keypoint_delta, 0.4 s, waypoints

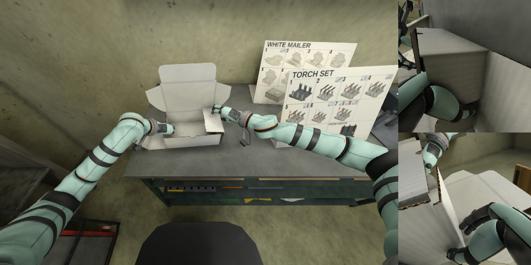R 80 405 422, -37 69 62, -74 -62 25, 35, tips 13 16 105, 18 63 105, 4 63 105. L -143 469 392, -13 76 64, -99 -9 -9, 0, tips 11 -33 105, 17 -44 105, 3 -43 105. Base. Head 0 43. Camera 487, 0 78 63, 100 0 0

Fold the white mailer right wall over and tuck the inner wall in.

R466506505550496512534541483t501500500i500499500m500500500 L499507500500497503500497503t502484494i500507497m500504498 B500500500
